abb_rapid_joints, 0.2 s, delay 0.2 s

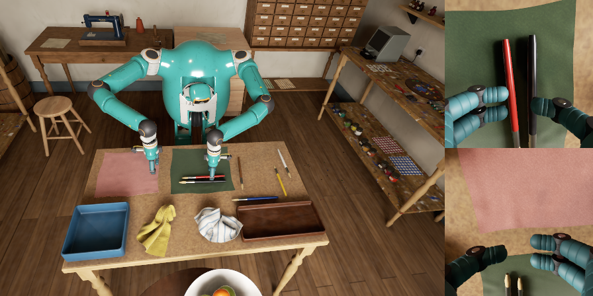R joints 79 59 -74 94 88 -81 -128, 485 -224 85, 0 0 -100, -100 0 0, 24, tips 0 -21 130, 12 20 131, -12 20 131. L joints 83 30 -76 76 -97 81 54, 502 41 41, 0 -2 -100, 99 -13 0, 23, tips 0 21 129, 12 -19 130, -12 -19 131. Torso joints 487. Base. Camera 1316 -81 1000, -71 14 -69, 13 99 7
T_ROB_R: MoveAbsJ [78.9,59.3,-73.8,94.3,88.2,-81.5,-128.4], vmax, fine, tool0;
T_ROB_R: g_MoveTo 23.7;
T_ROB_R: Set_thumb [0.0,-21.0,129.5];
T_ROB_R: Set_index [11.5,19.9,130.6];
T_ROB_R: Set_middle [-11.5,19.8,130.7];
T_ROB_L: MoveAbsJ [82.6,30.4,-75.8,75.8,-97.3,80.9,54.3], vmax, fine, tool0;
T_ROB_L: g_MoveTo 23.0;
T_ROB_L: Set_thumb [0.0,21.0,129.3];
T_ROB_L: Set_index [11.5,-19.0,130.3];
T_ROB_L: Set_middle [-11.5,-19.3,130.7];
Set_torso [487.4];
Set_base [0.0,0.0,0.0];

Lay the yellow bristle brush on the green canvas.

T_ROB_R: g_MoveTo 23.9;
T_ROB_R: Set_thumb [0.0,-20.6,129.7];
T_ROB_R: Set_index [11.5,19.5,130.5];
T_ROB_R: Set_middle [-11.5,19.4,130.6];
T_ROB_L: MoveAbsJ [81.3,37.5,-75.8,79.8,-96.2,80.7,38.1], vmax, fine, tool0;
T_ROB_L: g_MoveTo 23.3;
T_ROB_L: Set_thumb [0.0,21.7,130.0];
T_ROB_L: Set_index [11.5,-19.1,130.3];
T_ROB_L: Set_middle [-11.5,-19.4,130.3];
Set_base [-0.2,-0.2,0.0];
